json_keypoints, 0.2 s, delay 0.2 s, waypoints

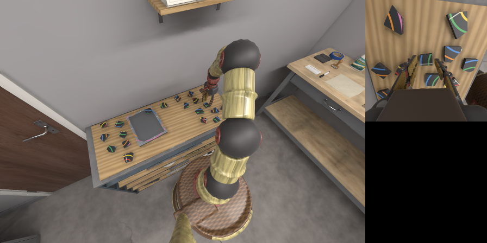R 548 -306 60, 0 0 -100, -99 -14 0, 51. Base. Camera 39 158 870, 46 -23 -86, -44 -90 0
{"arm": {"points": [548.0, -306.4, 180.4, 583.2, -301.4, 60.4, 512.8, -311.5, 60.4]}, "base": [0.0, 0.0, 0.000]}

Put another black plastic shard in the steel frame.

{"arm": {"points": [548.5, -306.5, 164.3, 575.8, -302.5, 44.3, 521.2, -310.4, 44.3]}}
